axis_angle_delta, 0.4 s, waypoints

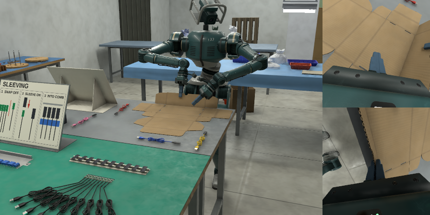R 431 -57 868, 34 0 -94, 94 3 34, 3. L 557 69 864, 30 -65 -70, -92 -40 -2, 0. Base. Camera 2350 580 1436, -88 -36 -31, -37 93 -2

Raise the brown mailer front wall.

right position: -3.9 2.0 0.4; rotation: 0.01 1.00 -0.04 13.4; gripper: 0.0
left position: 1.4 8.6 3.1; rotation: -0.83 -0.42 -0.37 7.3
base: 0.0 0.0 0.0
